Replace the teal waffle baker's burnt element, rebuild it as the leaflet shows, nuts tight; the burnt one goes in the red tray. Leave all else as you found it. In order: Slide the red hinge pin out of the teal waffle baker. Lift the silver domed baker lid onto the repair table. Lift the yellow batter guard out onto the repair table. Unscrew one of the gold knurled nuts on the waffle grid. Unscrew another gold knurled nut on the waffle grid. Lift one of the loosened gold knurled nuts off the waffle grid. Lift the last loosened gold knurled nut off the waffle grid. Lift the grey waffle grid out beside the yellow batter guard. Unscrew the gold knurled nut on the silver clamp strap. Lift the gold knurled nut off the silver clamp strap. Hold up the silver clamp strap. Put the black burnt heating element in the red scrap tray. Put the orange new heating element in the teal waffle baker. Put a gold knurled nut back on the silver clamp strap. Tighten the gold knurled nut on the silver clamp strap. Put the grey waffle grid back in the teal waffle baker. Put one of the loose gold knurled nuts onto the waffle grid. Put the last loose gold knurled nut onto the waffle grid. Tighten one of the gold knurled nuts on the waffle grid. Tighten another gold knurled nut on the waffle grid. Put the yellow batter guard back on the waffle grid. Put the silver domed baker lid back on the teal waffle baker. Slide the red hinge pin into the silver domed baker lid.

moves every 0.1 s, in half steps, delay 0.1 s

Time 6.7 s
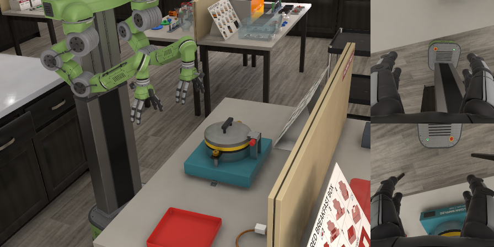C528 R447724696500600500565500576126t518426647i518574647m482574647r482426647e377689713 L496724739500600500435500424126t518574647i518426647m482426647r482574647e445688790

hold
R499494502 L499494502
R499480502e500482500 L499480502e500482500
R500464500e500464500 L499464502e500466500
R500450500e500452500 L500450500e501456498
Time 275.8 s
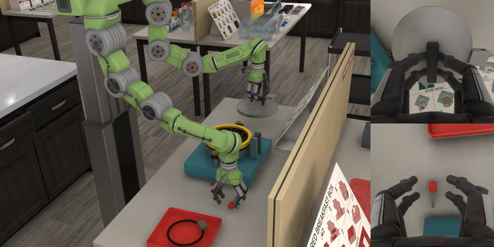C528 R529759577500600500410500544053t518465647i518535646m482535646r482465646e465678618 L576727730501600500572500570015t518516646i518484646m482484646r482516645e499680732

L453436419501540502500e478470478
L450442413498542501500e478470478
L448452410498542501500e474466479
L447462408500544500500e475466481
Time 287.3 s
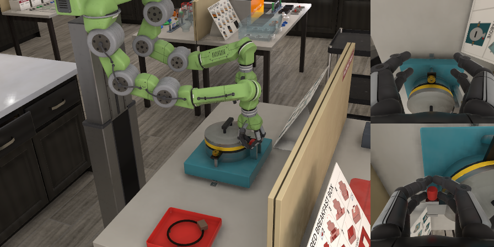C528 R556730629507599513410500543000t518495646i518508646m482517646r482483646e476670635 L560720707500600500589499455080t518548647i518452647m482452647r482548647e487672728

hold
R499498503500498500500
Rt500497500i500501500m500497499r500503499
R499498503500498500500t500488501i500510501m500502500r500498500
Rt500483500i500516500m500506500r500495500
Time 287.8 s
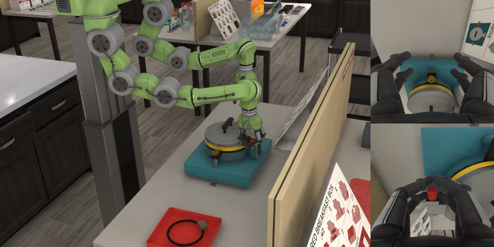C528 R556730629506599514410500543000t518494646i518508646m482517646r482483646e476670635 L560720707500600500589499455080t518548647i518452647m482452647r482548647e487672728

Rt500485500i500515500m500506500r500494500
Rt500492500i500509500r500495500
hold
Rm500504501r500499500
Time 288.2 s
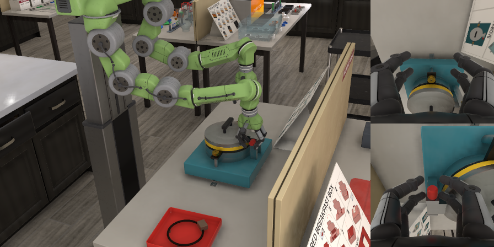C528 R556730630506599514409500542030t518477646i518523646m482521646r482477647e476670635 L560720707500600499589499455080t518548647i518452647m482452647r482548647e487672728

Rt500501500i500499500
Ri500499500m500505501r500501500
hold
R496498500m500505501
R493492495m500506501
R489484487
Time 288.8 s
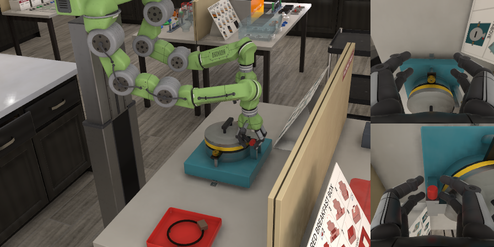C528 R556730629506599514409500542029t518477647i518522647m482522646r482477647e476670635 L560720707500600499589499455080t518548647i518452647m482452647r482548647e487672728

R479472472i500501500m500504501
R467458461498502501500m500499500
R447456453495506503500m500497500
R424460451492512506500e453492495
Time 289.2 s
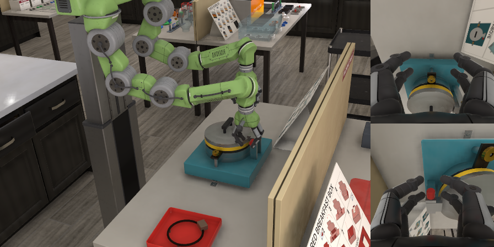C528 R551723623507599513410500543030t518477647i518523647m482526647r482477647e473670633 L560720707500600499589499455080t518548647i518452647m482452647r482548647e487672728

R409466452490516507500
R405468453488516508500 L496498500
R411472457489514510500
R417474459491514509500
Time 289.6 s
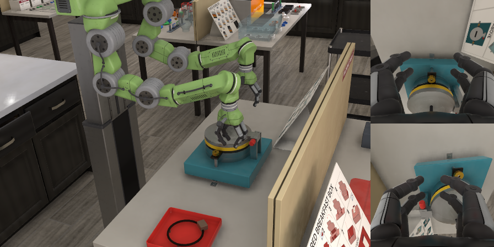C528 R533716613504600505415501552030t518477647i518523647m482523647r482477647e460669633 L560720707500600499589499455080t518548647i518452647m482452647r482548647e487672728

R437480467492512506500
R458488479494508505500
R477494489
hold
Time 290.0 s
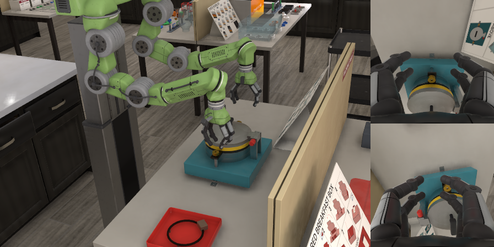C528 R522713607501600500419501559030t518477647i518523647m482523647r482477647e451668634 L560720707500600499589499455080t518548647i518452647m482452647r482548647e487672728

hold
hold
hold
hold
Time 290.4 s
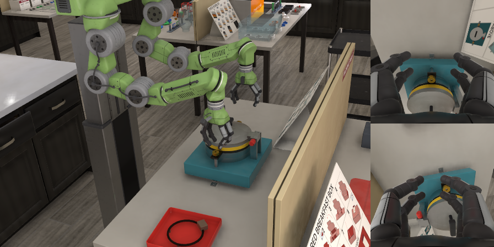C528 R521713607500600500419500559030t518477647i518523647m482523647r482477647e451668634 L560720707500600500589499455080t518548647i518452647m482452647r482548647e487672728

hold
hold
hold
hold
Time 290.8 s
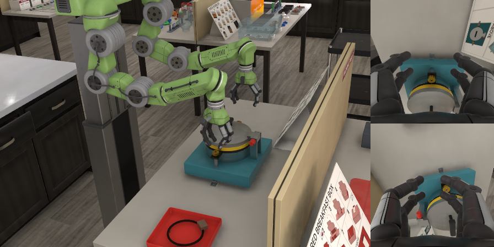C528 R521713607500600500419500559030t518477647i518523647m482523647r482477647e451668634 L560720707500600500589499455080t518548647i518452647m482452647r482548647e487672728

hold
hold
hold
hold
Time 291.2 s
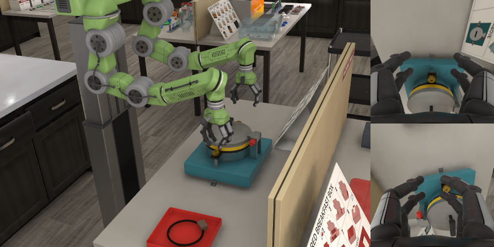C528 R521713607500600500419500559030t518477647i518523647m482523647r482477647e451668634 L560720707500600500589499455080t518548647i518452647m482452647r482548647e487672728

done
